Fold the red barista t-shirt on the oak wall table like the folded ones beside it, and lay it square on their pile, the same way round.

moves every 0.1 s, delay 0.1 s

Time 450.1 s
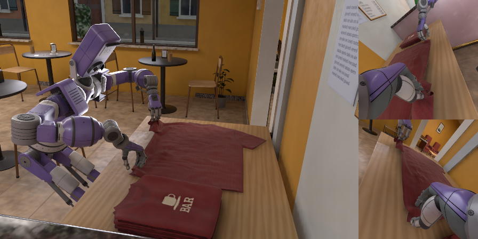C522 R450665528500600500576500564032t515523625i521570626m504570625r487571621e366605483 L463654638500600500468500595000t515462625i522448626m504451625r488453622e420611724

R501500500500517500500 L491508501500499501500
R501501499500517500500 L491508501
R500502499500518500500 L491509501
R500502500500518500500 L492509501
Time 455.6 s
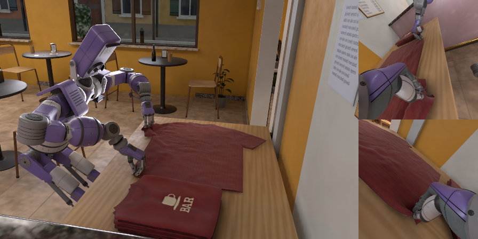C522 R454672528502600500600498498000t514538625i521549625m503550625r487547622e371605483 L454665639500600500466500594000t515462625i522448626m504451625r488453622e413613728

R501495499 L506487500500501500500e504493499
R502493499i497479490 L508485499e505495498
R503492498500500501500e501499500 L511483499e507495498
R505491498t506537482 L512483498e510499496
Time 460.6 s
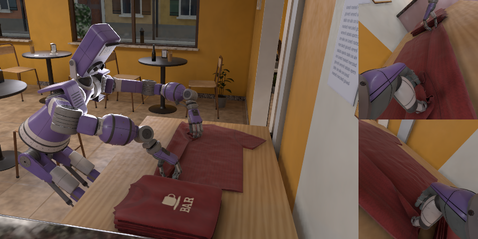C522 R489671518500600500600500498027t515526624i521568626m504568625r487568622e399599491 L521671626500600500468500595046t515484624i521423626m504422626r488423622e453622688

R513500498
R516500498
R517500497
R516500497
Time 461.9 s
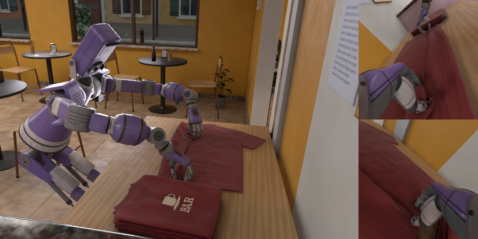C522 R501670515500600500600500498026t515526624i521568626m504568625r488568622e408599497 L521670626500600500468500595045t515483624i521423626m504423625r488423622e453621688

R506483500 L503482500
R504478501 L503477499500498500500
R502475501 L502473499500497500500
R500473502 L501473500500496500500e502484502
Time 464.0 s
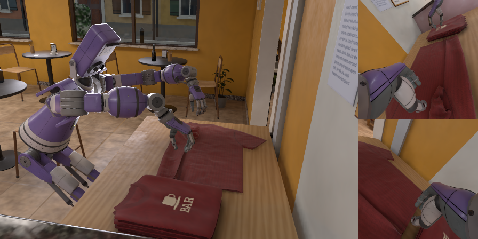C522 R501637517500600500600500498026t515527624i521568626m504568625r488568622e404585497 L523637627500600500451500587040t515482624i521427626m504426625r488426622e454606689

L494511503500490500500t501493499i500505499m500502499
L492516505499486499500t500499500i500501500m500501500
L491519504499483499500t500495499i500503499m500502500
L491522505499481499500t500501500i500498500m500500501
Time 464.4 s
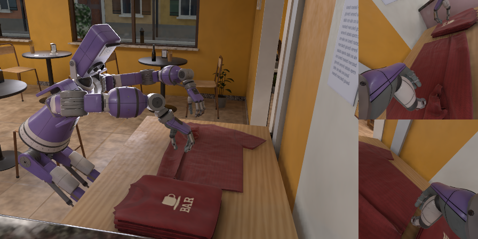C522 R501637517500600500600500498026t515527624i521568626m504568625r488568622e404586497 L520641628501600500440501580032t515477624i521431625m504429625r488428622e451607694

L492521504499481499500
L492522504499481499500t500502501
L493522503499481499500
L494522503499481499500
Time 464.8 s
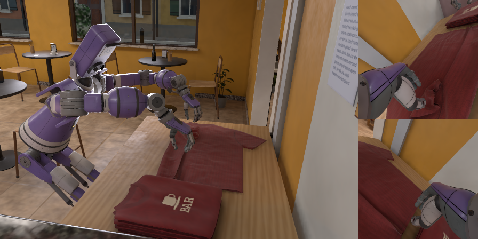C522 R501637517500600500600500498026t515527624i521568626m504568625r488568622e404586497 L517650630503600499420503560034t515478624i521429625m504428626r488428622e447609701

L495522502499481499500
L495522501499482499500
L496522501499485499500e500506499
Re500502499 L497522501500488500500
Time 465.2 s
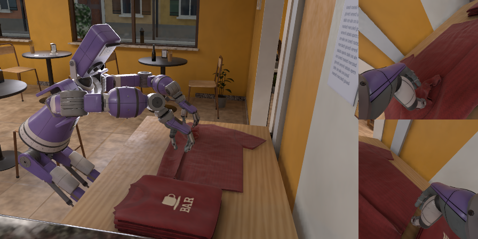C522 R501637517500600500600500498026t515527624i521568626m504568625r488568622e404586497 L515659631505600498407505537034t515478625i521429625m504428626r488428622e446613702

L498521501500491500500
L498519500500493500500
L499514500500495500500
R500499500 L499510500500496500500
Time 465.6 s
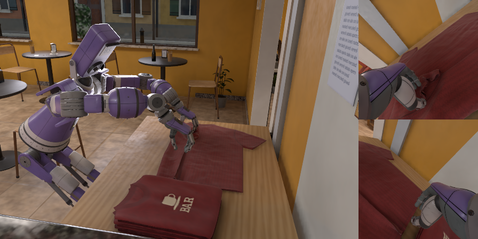C522 R501637517500600500600500498026t515527624i521568626m504568625r488568622e405586497 L514668631505600499403505523034t515478625i521429625m504428626r488428622e446616701

L500506501500497500500
hold
hold
L500501500
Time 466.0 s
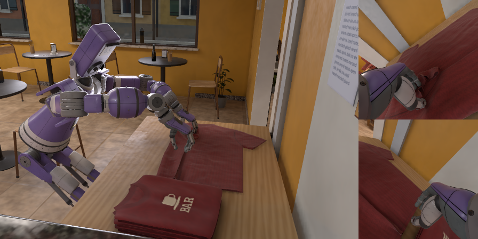C522 R501637517500600500600500498026t515527624i521568626m504568625r488568622e404586497 L514671631505600499402505519034t515478625i521429625m504428626r488428622e446617701

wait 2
Lm500500499
Lt500494500i500504501m500506500r500505500
L501500500
L502500500500500501500t500494500i500505500m500505500r500505500
L503500499t500494499i500508499m500506499r500505500
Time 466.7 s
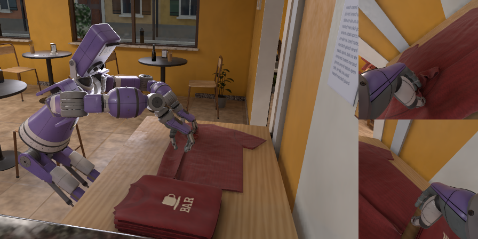C522 R501637517500600500600500498026t515527624i521568626m504568625r488568622e404586497 L514671631505600499402505519026t515473625i521432626m504433626r488432622e446617701

L503500499500500501500t500495500m500506500r500505500
L503500499t500496500i500506500m500505500r500505500
L503500500501500501500t500496500i500505500m500505500r500505500
L502500500t500495500i500505500m500506500r500505500
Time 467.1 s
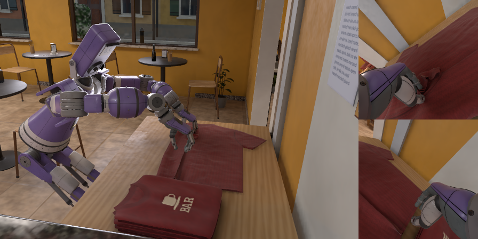C522 R501637517500600500600500498026t515527624i521568626m504568625r488568622e404586497 L515671631504600499402504519013t515468625i521440626m504440626r488438622e447617700

L502500500500500501500t500495500i500506500m500505500r500505500
L502500500t500495500i500505500m500506500r500505500
L503500499500500501500t500494500i500506500m500506500r500505500
L503500499t500494499i500506499m500506499r500506500
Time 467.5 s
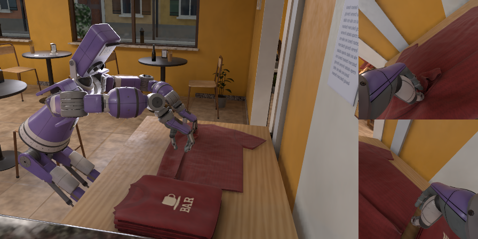C522 R501637517500600500600500498026t515527624i521568626m504568625r488568622e404586497 L516671631502600499402502519002t515463625i521446626m504446626r488445622e448617699

Lt500493499i500507498m500507499r500506500
L501500500t500490497m500503498r500506500
Lt502477492i499513495m501506497
Lt504466484i498520491m501510494
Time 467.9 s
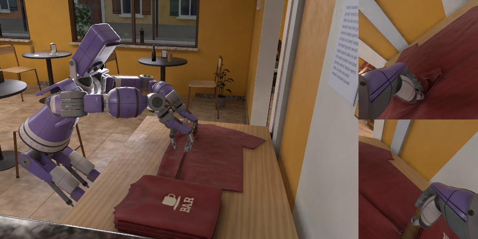C522 R501637517500600500600500498026t515527624i521568626m504568625r488568622e404586497 L517671631502600500402502519000t515462625i522448626m503449626r487452622e448617698

Lt504463481i497522490m501511494
hold
Li498523489
Lm503511494
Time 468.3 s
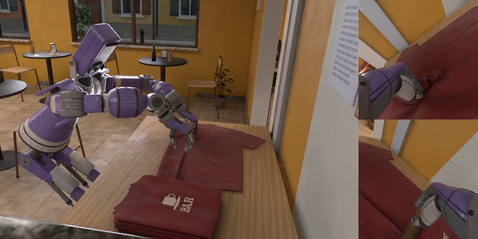C522 R501637517500600500600500498026t515527624i521568626m504568625r488568622e404586497 L517671631502600500402502519000t514460625i521448626m502450626r488453622e448617698

hold
Lt506464482
hold
L500499500
L501497500
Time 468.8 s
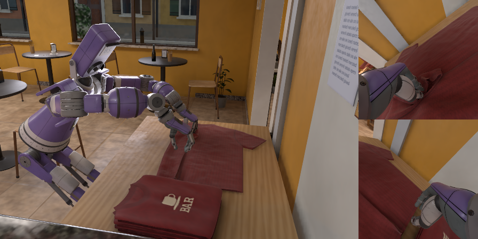C522 R501637517500600500600500498026t515527624i521568626m504568625r488568622e404586497 L517671631502600500402502519000t514460625i522448626m505449626r488453622e448617698

L502494500
L503492500
L503491500
L503492500
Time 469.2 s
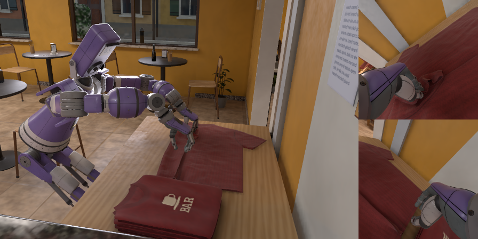C522 R501637517500600500600500498026t515527624i521568626m504568625r488568622e404586497 L517669631502600500402502519000t514459625i522448626m505449626r488453622e448616698

L502493500
L502495501
hold
hold
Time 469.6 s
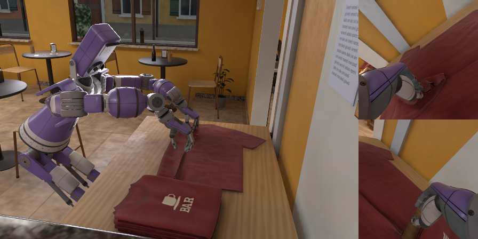C522 R501637517500600500600500498026t515527624i521568626m504568625r488568622e404586497 L518666631502600500402502519000t514459625i522448626m505448626r488453622e449615697

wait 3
L502498500
L504495500
L508491500
L512489501500500499500e504493495
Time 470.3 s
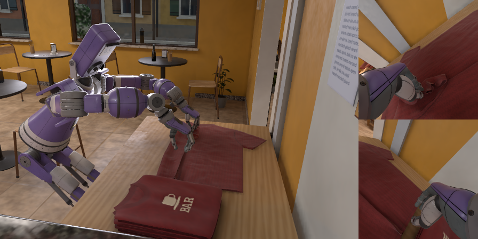C522 R501637517500600500600500498026t515527624i521568626m504568625r488568622e404586497 L519665631502600500402502519000t514459625i522448626m505448626r488453622e449615697

L516491501e504493494
L519495502500500498500
L521499501
L523501502499500498500
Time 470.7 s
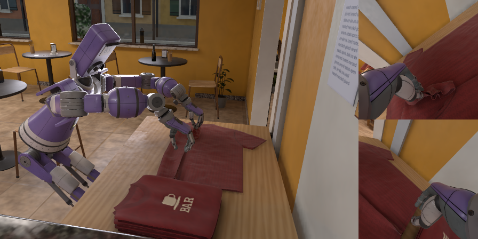C522 R501637517500600500600500498026t515527624i521568626m504568625r488568622e404586497 L525661631503600500402503519000t514459625i522448626m505448626r488453622e451613694

L522503501
L521505502500500498500
L519509501500500497500
L518512501
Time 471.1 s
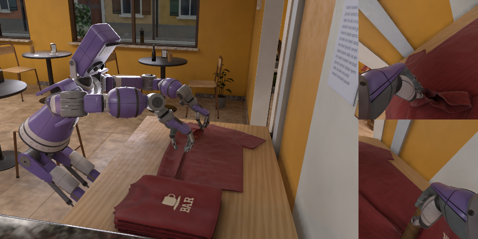C522 R501637517500600500600500498026t515527624i521568626m504568625r488568622e404586497 L534662632505600499402505519000t514459625i522448626m505448626r488453622e453614689

L515514501500500498500
L513514500
L509512500
L505507500500500499500
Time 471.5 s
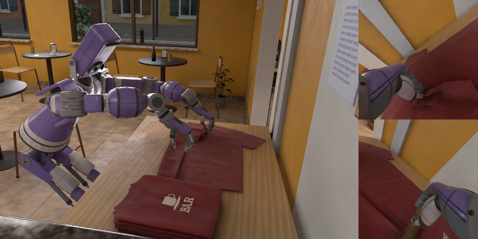C522 R501637517500600500600500498026t515527624i521568626m504568625r488568622e404586497 L541668632508600499402508519000t514459625i522448626m505448626r488453622e455617685

L503503500
hold
hold
hold
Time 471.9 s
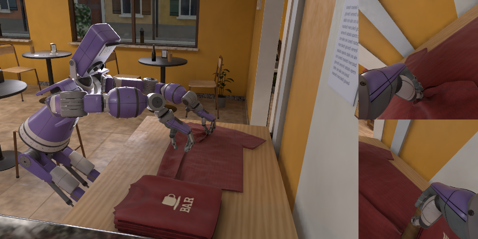C522 R501637517500600500600500498026t515527624i521568626m504568625r488568622e404586497 L543670631508600499402508519000t514459625i522448626m505448626r488453622e455618683

hold
Lt505468484i497521491m500511494r500499500
L501501500t503484492i499506497m499501497r499493500
L502501500499500499500t501505498i499492499m498490499r499483500
L502502500t500514499i499485499m499490498r500482500
L502502500500500499500t501517501i499485499m499486500
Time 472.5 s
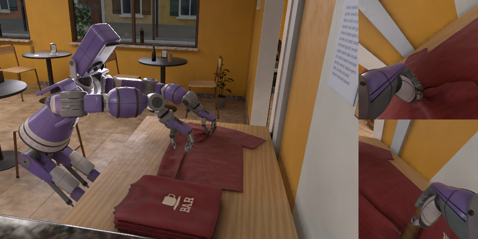C522 R501637517500600500600500498026t515527624i521568626m504568625r488568622e404586497 L543670631509600498402509519002t515460623i521444625m504443625r487442622e455618683

L503502500t500512501m500491500r501494500
Lt500504501i500497500m500495501
L502501500500500499500
L503500500t500499500
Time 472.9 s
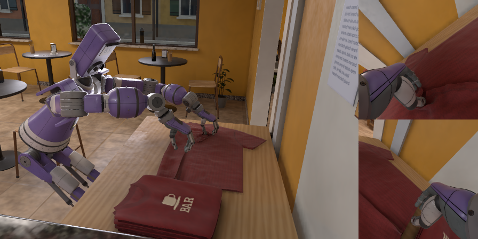C522 R501637517500600500600500498026t515527624i521568626m504568625r488568622e404586497 L544671631510600498402510519028t515475624i521432625m504432625r488432622e456619682

L504500499500500499500i500501500m500501500
L507500499499500498500
L510500499499500496500
L513500498499500495500e503500493
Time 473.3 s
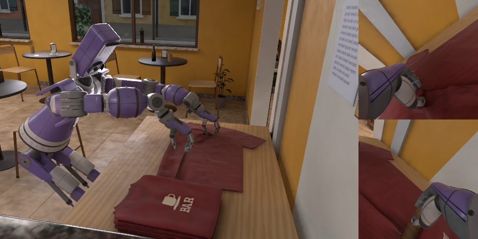C522 R501637517500600500600500498026t515527624i521568626m504568625r488568622e404586497 L547671631512599497403512519026t515474624i521433625m504433625r488432622e456619681

L515500497499500495500e504499490
L516500497499500495500
L516500498500500495500
L514497498500500495500
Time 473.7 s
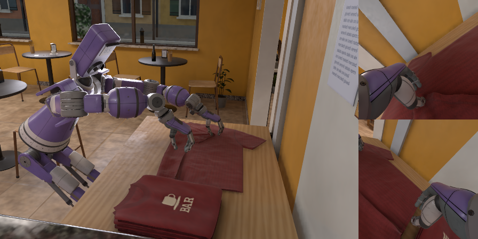C522 R501637517500600500600500498026t515527624i521568626m504568625r488568622e404586497 L553670630519598496404519519026t515474624i521433625m504433625r488432622e457619677

L511491498499500496500
L507481499499500497500
L504471500499500497500
L497463500500500500500
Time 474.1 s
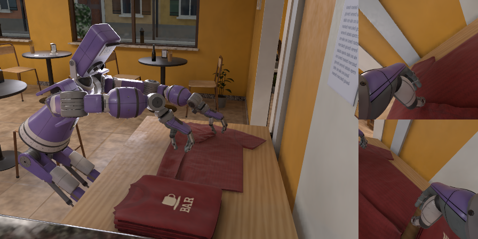C522 R501637517500600500600500498026t515527624i521568626m504568625r488568622e404586497 L557665629524597495405525519026t515474624i521433625m504433625r488432622e458619674

L490460500501500503500
L488457498501500506500
L488458499501500507500e502474500
L491465498501500506500e500476498
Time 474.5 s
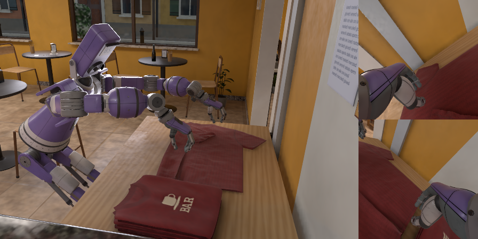C522 R501637517500600500600500498026t515527624i521568626m504568625r488568622e404586497 L554648629519598496404520519026t515474624i521433625m504433625r488432622e458612677

L493473499501500505500
L496483500
L497491500
hold
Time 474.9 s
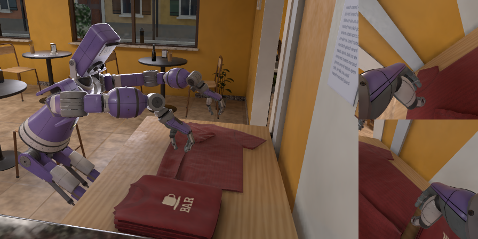C522 R501637517500600500600500498026t515527624i521568626m504568625r488568622e404586497 L551639629514599497403514519026t515474624i521433625m504433625r488432622e458604676

L500499500
hold
L500500500
B501500500
B507500500
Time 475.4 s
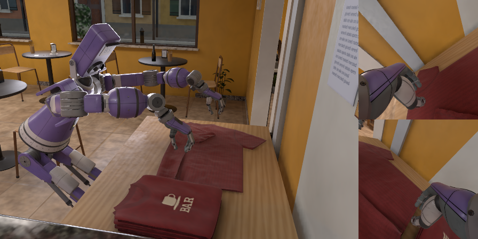C522 R501637517500600500600500498026t515527624i521568626m504568625r488568622e404586497 L550638629514599497403514519026t515474624i521433625m504433625r488432622e458604676

B519500500
B533499500
B547499500
B557499499
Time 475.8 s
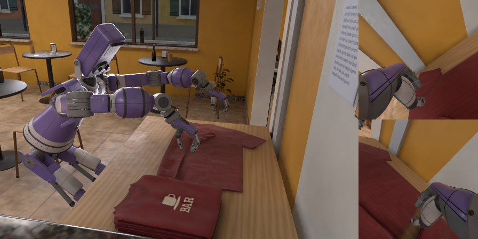C522 R510636516501600500600499498026t515527624i521568626m504568625r488568622e411586496 L559638627514599497403515519026t515474624i521433625m504433625r488432622e465604675

B563499499
B564499500
L500500500 B564499500
B558499500
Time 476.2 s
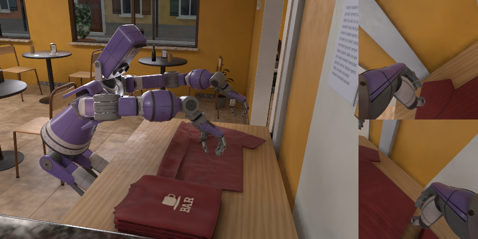C522 R536637510500600500600500498026t515527624i521568626m504568625r488568622e436586491 L585638621514599497403514520026t515474624i521433625m504433625r488432622e489604670

B550499499
B540500500
B526500500
L497498501500500500500 B513500500
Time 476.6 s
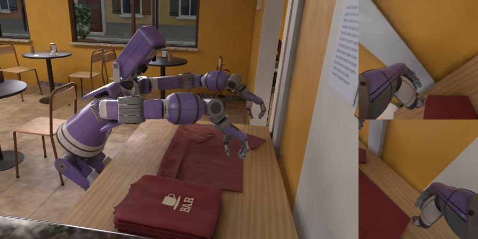C522 R555637506500600500600500498026t515527624i521568626m504568625r488568622e456586486 L605638617514599497403514520026t515474624i521433625m504433625r488432622e511604665

hold
hold
hold
hold
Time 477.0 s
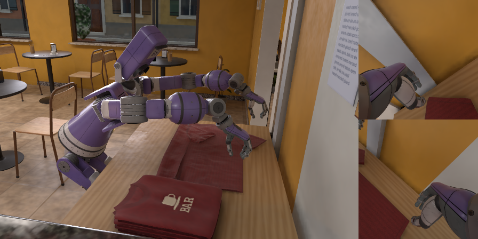C522 R556636506500600500600500498026t515527624i521568626m504568625r488568622e460586486 L605638617514599497403514520026t515474624i521433625m504433625r488432622e514604665

hold
hold
hold
R501504500 L501504500
R501509499 L503508500500500501500
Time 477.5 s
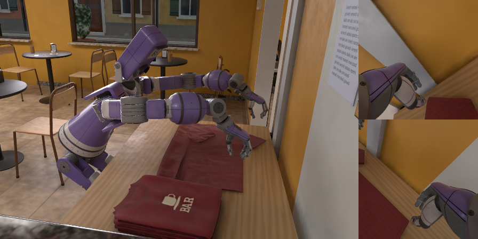C522 R556637506500600500600500498026t515527624i521568626m504568625r488568622e460586486 L606638617514599497403514520026t515474624i521433625m504433625r488432622e514604665

R502517497500501500500 L506515500
R502523496500502499500 L508521500500500502500
R503529496 L509527500501500502500
R504531496500501499500 L510529500501500503500
